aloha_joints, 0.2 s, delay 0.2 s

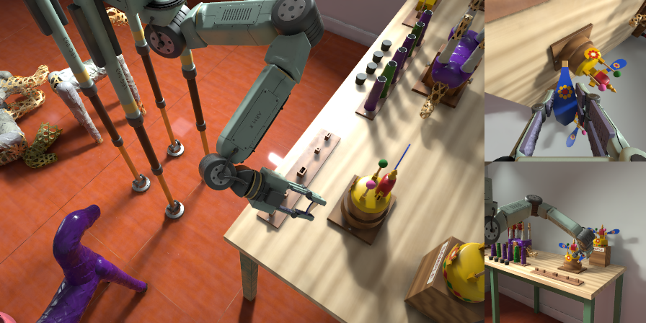R joints -17 111 111 116 127 101 98, 767 -153 152, 75 43 -50, -1 77 63, 35. Torso joints 618. Base. Camera 854 -517 882, -34 43 -84, 81 59 -2
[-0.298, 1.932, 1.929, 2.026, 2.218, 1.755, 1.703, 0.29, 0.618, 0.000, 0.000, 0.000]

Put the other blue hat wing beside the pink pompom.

[-0.144, 1.954, 2.086, 1.824, 2.223, 1.806, 1.942, 0.27, 0.618, 0.000, 0.000, 0.000]
